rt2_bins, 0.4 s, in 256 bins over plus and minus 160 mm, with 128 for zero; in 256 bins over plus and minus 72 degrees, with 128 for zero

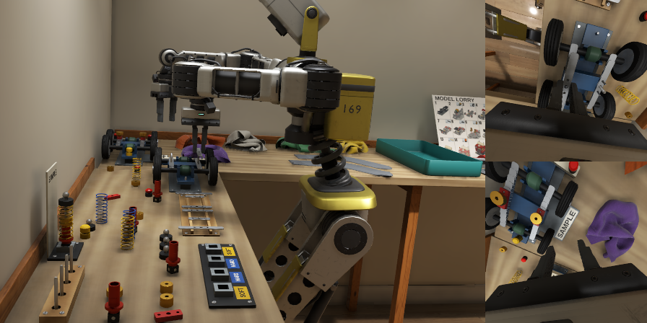R 430 -459 151, 0 0 -100, -68 -73 0, 44. L 307 -167 103, 0 0 -100, 100 9 0, 13. Base. Camera 291 1311 384, -8 -98 -21, -100 6 7

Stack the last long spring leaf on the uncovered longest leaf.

0 128 128 128 128 128 128 153 128 128 112 129 128 128 254 128 128 128
